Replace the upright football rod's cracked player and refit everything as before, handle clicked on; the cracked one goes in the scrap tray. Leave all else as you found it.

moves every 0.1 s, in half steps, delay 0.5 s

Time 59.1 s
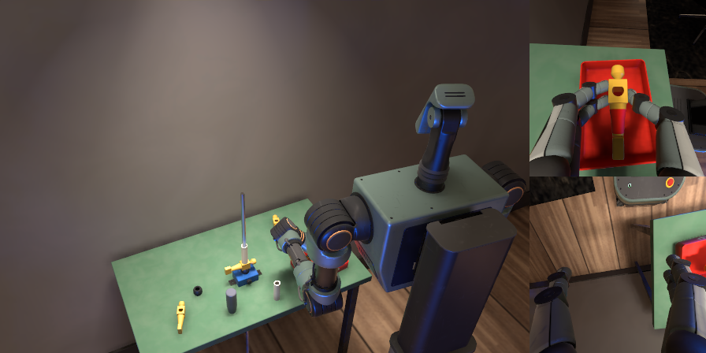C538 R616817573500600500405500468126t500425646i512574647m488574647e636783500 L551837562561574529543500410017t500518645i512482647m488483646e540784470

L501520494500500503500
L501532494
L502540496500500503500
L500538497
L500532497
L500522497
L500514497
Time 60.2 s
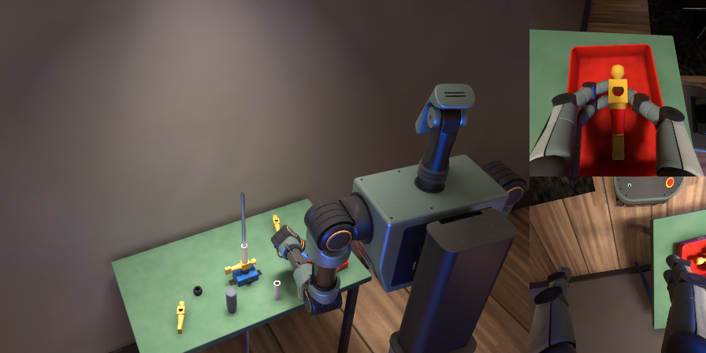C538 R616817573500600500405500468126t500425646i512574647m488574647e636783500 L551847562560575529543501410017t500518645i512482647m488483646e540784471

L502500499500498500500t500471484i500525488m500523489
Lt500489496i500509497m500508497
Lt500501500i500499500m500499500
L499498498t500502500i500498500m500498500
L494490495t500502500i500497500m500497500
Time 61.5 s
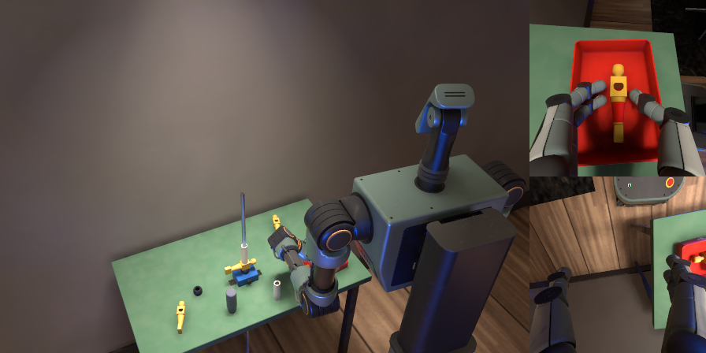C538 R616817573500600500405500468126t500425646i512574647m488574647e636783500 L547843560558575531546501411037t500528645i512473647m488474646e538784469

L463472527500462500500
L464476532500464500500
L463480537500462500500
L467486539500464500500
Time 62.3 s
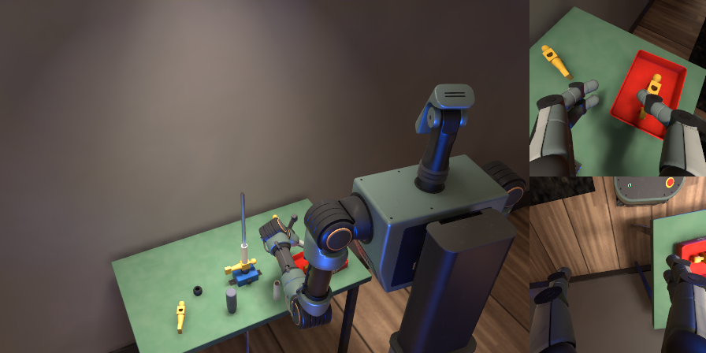C538 R616817573500600500405500468126t500425646i512574647m488574647e636783500 L528827568537575555583500444052t500536645i512466647m488466646e532784460

L476520568500464500500
L476530575501462502500
L477538577501462502500
L484542572500466500500
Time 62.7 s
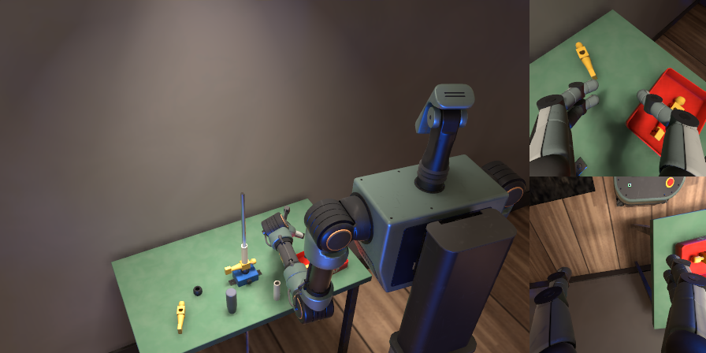C538 R615817573500600500405500468126t500425646i512574647m488574647e636783500 L521827578521575563595500468053t500536645i512466647m488466646e534784465

L488540564500470500500
L494528542500478500500
L497516522501486502500
hold
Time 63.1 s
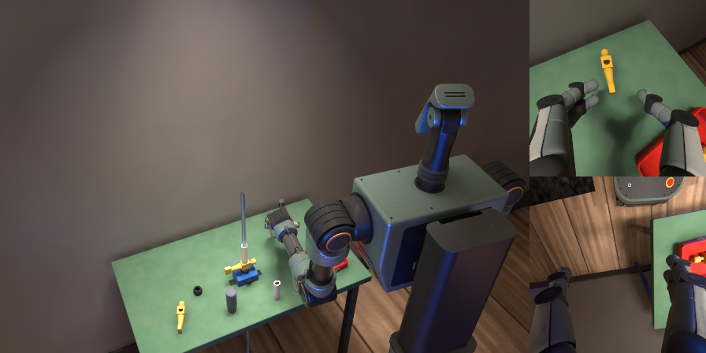C538 R616817573500600500405500468126t500425646i512574647m488574647e636783500 L515832593504575567600500494053t500536645i512466647m488466646e537783477

L500500500
hold
hold
L499506506t500496500i500505500m500504500
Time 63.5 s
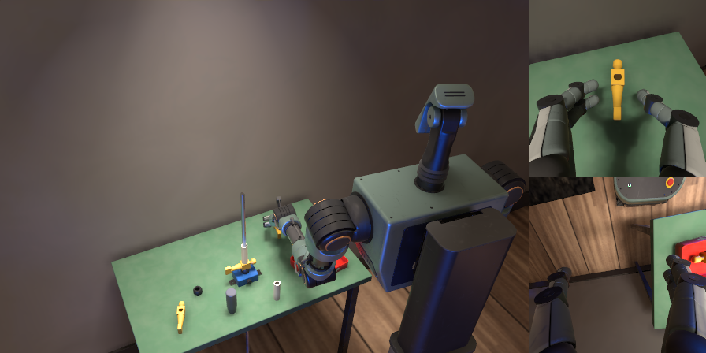C538 R616817573500600500405500468126t500425646i512574647m488574647e636783500 L512840606491575566599500514053t500536645i512466647m488466646e538778492

L499518516t500495500m500505500
L497530527t500495500i500506500
L497536532t500495500i500506499m500505500
L496532528t500495500i500506499m500505500
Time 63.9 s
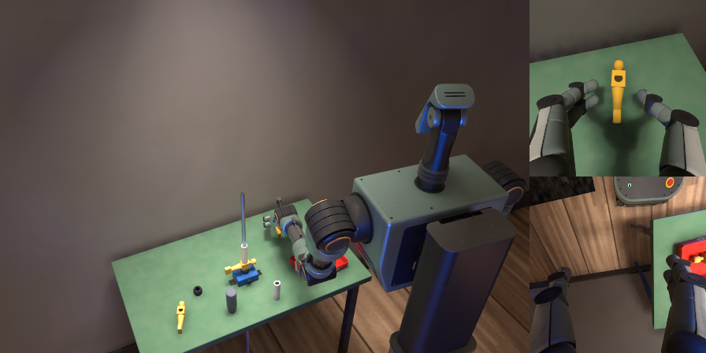C538 R616817573500600500405500468126t500425646i512574647m488574647e636783500 L512840606490574566599500515053t500536645i512466647m488466646e538778492

L497522520t500495500i500505500m500505500
L499510508t500495500i500504500m500505500
Lt500495500i500504500m500505500
Lt500495500i500505500m500504500
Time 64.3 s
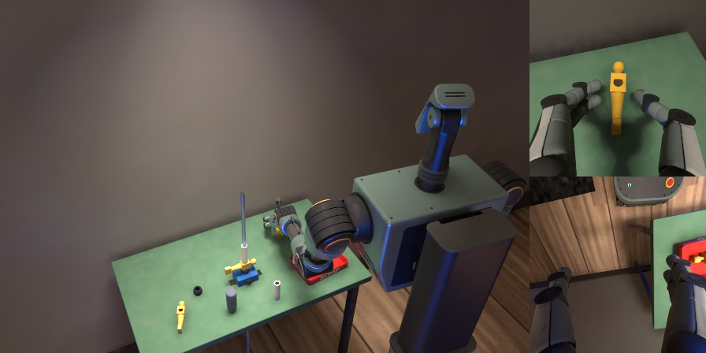C538 R616817573500600500405500468126t500425646i512574647m488574647e636783500 L512846611490574566599500515042t500530645i512472647m488471646e535773500

Lt500495500i500505500m500505500
Lt500495500i500504500m500505500
Lt500498500i500505500
Lt500501500i500500499m500505500
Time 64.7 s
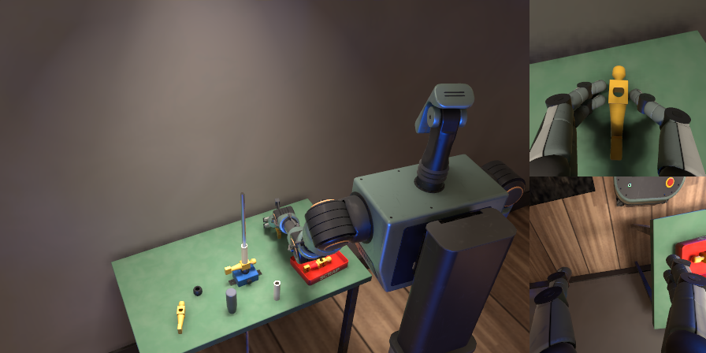C538 R616817573500600500405500468126t500425646i512574647m488574647e636783500 L511850614490574566599500515030t500524645i512477646m488476646e532769506

Lt500492497i500506498m500505498
Lt500476489i500517493m500516493
Lt500464479i500528488m500526488
L502496499t500464478i500530486m500527487
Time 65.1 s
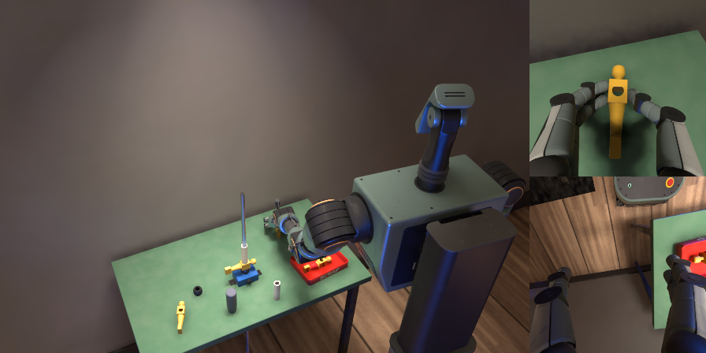C538 R616817573500600500405500468126t500425646i512574647m488574647e636783500 L511850614490574566599500515022t500520646i512481647m488480647e532769506

L502486499t500470484i500526489m500523490
L500470500t500474487i500523490m500521492
L498444497500504500500
L497420492500510500500
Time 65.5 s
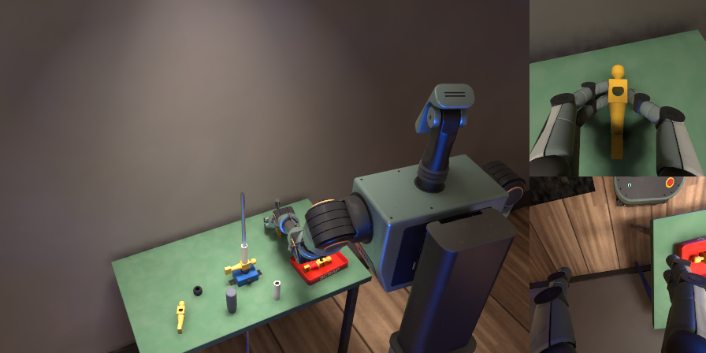C538 R616817573500600500405500468126t500425646i512574647m488574647e636783500 L511850614490574566599500515018t500517644i512482646m488482646e532770506

L496402485500514500500
L497392482500516500500t500472485i500525489m500522490
L496388481500516500500t500469482i500528487m500525488
L495392479500516500500t500466479i500531485m500528486
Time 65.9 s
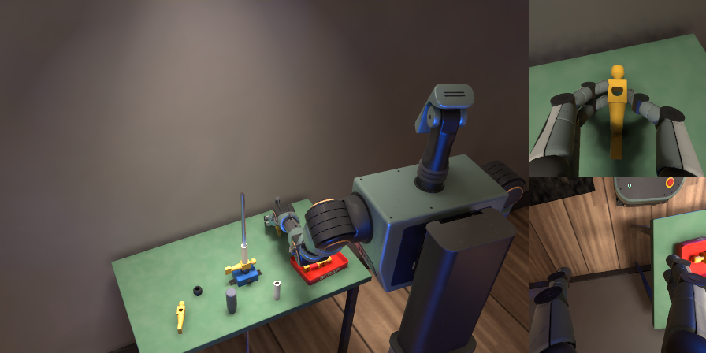C538 R616817573500600500405500468126t500425646i512574647m488574647e636783500 L511846614490575566599500515018t500517644i512482646m488482646e533771504

L493390478500518500500t500464478i500532484m500529486
L495390476500520500500
L495390476500520500500
L494390475500522500500
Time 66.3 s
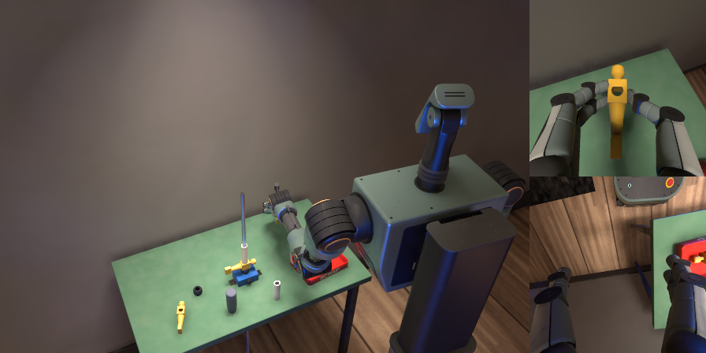C538 R616817573500600500405500468126t500425646i512574647m488574647e636783500 L511826611497575566600500505018t500517644i512482646m488482646e535775496

L495392474500524500500
L494392472502524499500
L491394467499526498500
L489398461499528498500
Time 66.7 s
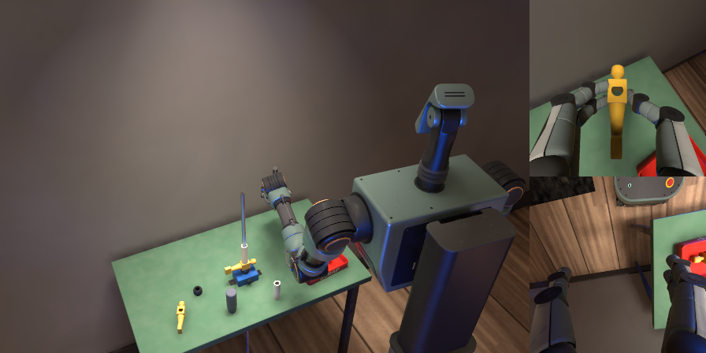C538 R616817573500600500405500468126t500425646i512574647m488574647e636783500 L510800606507575566599500490017t500517644i512482646m488482646e530776494

L483398453500532500500
L478404447500534500500
L471412437499536498500
L466422431499538498500
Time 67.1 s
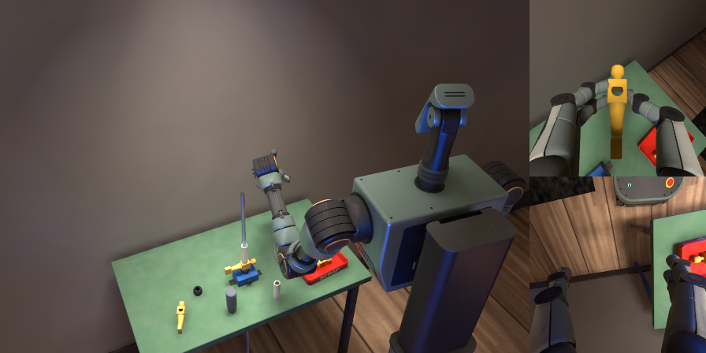C538 R616817573500600500405500468126t500425646i512574647m488574647e636783500 L509779600518575564596500473017t500517644i512482646m488482646e520773496

L459434421499538498500
L455444416500536500500
L450458410500534500500
L449468408500534497500
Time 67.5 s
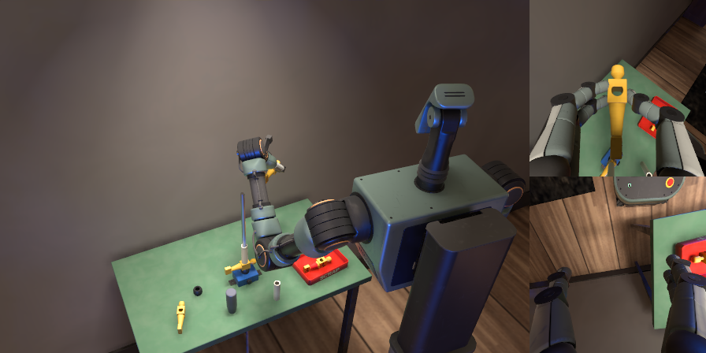C538 R615817573500600500405500468126t500425646i512574647m488574647e636783500 L506761591531575559589500454017t500517644i512482646m488482646e507768497

L446478408500534497500
L446486408499532498500t500468482i500529486m500527488
L450494415500530500500m500526488
L458500427500526500500t500473487i500525489m500522491
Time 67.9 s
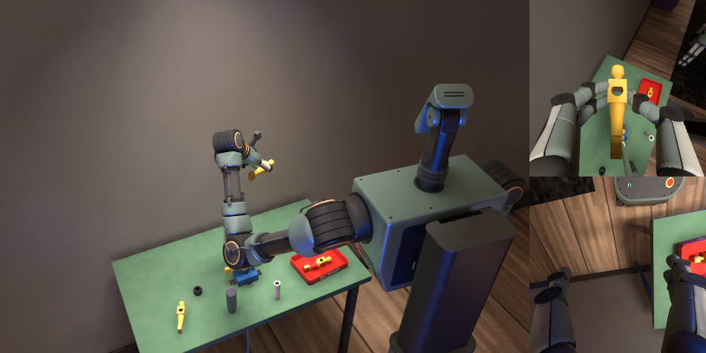C538 R615817573500600500405500468126t500425646i512574647m488574647e636783500 L496748572546575547571500430017t500517644i512482646m488482646e482755485

L473504450499520498500t500475488i500524490m500521491
L487504475499514498500
L498502491t500474487
L500500497
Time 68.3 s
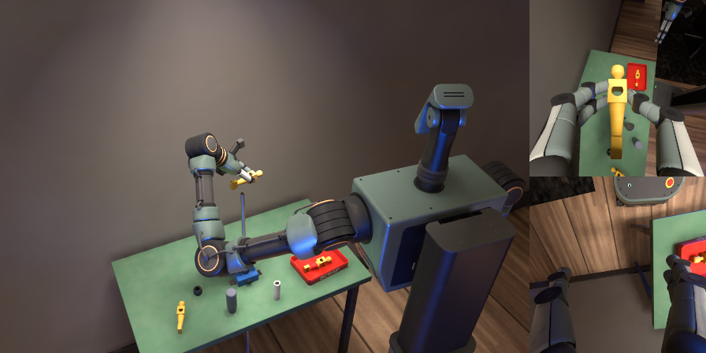C538 R615817573500600500405500468126t500425646i512574647m488574647e636783500 L484745553556575536554500416017t500517644i512482646m488482646e468742466

hold
hold
hold
hold
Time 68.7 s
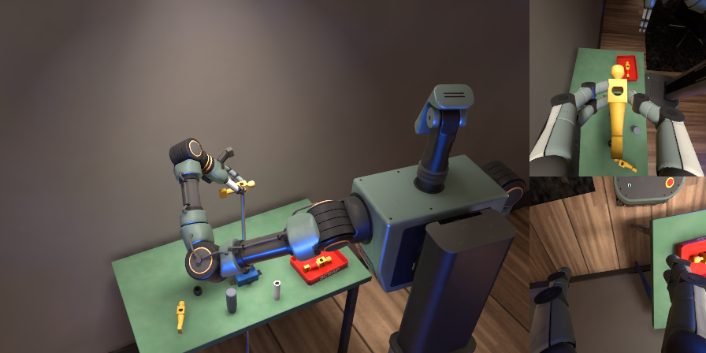C538 R615817573500600500405500468126t500425646i512574647m488574647e636783500 L480746546560574529544499410018t500517644i512482646m488482646e466739461

L504498499
L507498500
hold
hold
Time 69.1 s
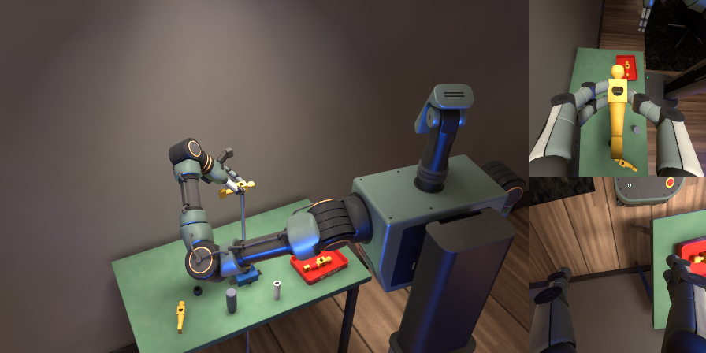C538 R615817573500600500405500468126t500425646i512574647m488574647e636783500 L480746546560574529544499410018t500517644i512482646m488482646e466738461

hold
L503500498502502503500
L502504496505506504500
L502506496505506504500
L503508498502504503500
